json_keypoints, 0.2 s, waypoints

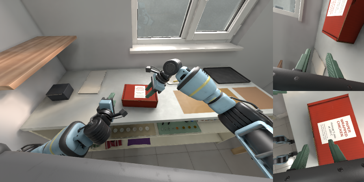R 552 -28 141, 0 48 -88, 100 4 2, 50. L 477 164 155, 96 4 -29, -29 -2 -96, 40. Base. Head 5 46. Camera 165 7 550, 69 6 -72, 9 -100 0
{"right": {"points": [551.4, -85.7, 246.1, 516.5, -29.4, 140.1, 586.7, -26.8, 141.7]}, "left": {"points": [361.8, 158.7, 189.6, 467.8, 163.4, 126.0, 485.2, 164.5, 183.6]}, "base": [0.0, 0.0, 0.000], "head": [0.086, 0.803]}

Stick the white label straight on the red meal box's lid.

{"right": {"points": [526.2, -125.1, 254.3, 490.6, -68.9, 148.4, 560.8, -66.0, 149.7]}, "left": {"points": [362.0, 158.7, 189.4, 467.9, 163.6, 125.7, 485.4, 164.7, 183.2]}, "base": [0.2, 0.1, 0.000], "head": [0.085, 0.800]}
